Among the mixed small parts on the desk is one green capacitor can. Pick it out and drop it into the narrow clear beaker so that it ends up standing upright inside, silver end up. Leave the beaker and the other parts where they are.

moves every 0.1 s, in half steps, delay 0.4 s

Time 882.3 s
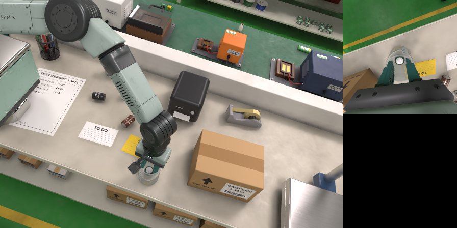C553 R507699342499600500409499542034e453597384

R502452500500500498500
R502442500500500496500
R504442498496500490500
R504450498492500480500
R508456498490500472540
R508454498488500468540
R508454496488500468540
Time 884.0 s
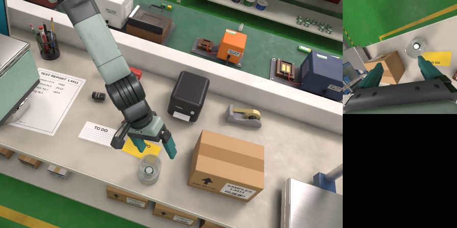C553 R511669340543589484420546538094e436563387

hold
hold
hold
hold
hold
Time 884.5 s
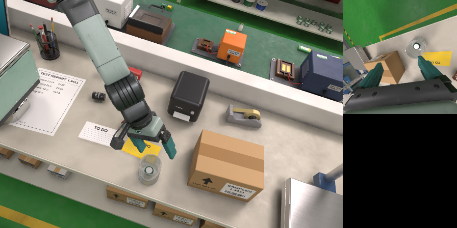C553 R511669341543589484420546538094e436564387

hold
hold
hold
hold
hold
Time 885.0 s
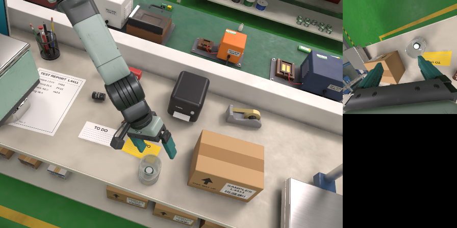C553 R511669341543589484420546538094e436564387

done
